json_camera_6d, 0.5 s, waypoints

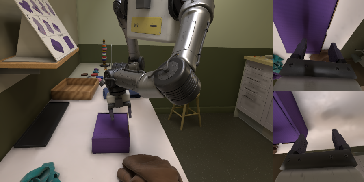R -89 56 1044, -4 96 29, -7 -29 95, 76. L -67 105 845, 10 94 33, 99 -13 5, 66. Base. Camera 507, 4 -94 -33
{"right": {"position": [-0.089, 0.056, 1.044], "rotation": [-0.997, -0.014, -0.081, -0.073, -0.294, 0.953], "gripper": 0.076}, "left": {"position": [-0.067, 0.105, 0.845], "rotation": [-0.090, -0.326, 0.941, 0.991, -0.126, 0.051], "gripper": 0.066}, "base": [0.000, 0.000, 0.000]}

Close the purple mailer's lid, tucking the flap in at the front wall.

{"right": {"position": [-0.101, 0.027, 1.099], "rotation": [-0.997, -0.015, -0.082, -0.074, -0.299, 0.951], "gripper": 0.076}, "left": {"position": [-0.058, 0.086, 0.757], "rotation": [-0.090, -0.326, 0.941, 0.990, -0.129, 0.050], "gripper": 0.066}, "base": [0.000, 0.000, 0.000]}
